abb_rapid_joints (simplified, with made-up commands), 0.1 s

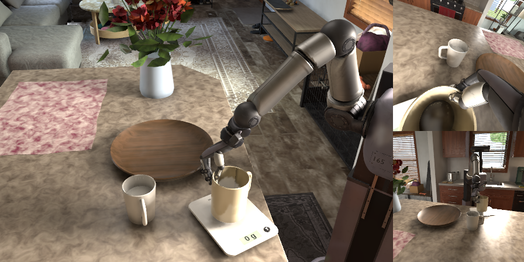R joints 159 3 -27 113 3 -14 57, 491 -346 125, 35 31 -88, 27 -94 -23, 0, tips 13 31 104, 18 40 105, 7 42 104, -10 40 102. Torso joints 779. Camera 1137 114 789, -66 -53 -54, -63 78 1
MoveAbsJ [158.9,3.5,-27.1,113.1,2.9,-14.3,57.4], v10, fine, tool0;
g_MoveTo 0.0;
Set_thumb [13.3,30.6,103.9];
Set_index [17.8,40.4,104.9];
Set_middle [6.6,42.4,104.1];
Set_ring [-9.5,40.5,101.9];
Set_torso [778.9];

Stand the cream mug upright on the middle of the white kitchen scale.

MoveAbsJ [158.9,3.4,-27.2,113.0,2.8,-15.0,57.4], v20, fine, tool0;
Set_thumb [22.3,69.6,77.9];
Set_index [14.6,16.9,90.7];
Set_middle [4.0,32.5,98.3];
Set_ring [-8.7,33.8,98.6];
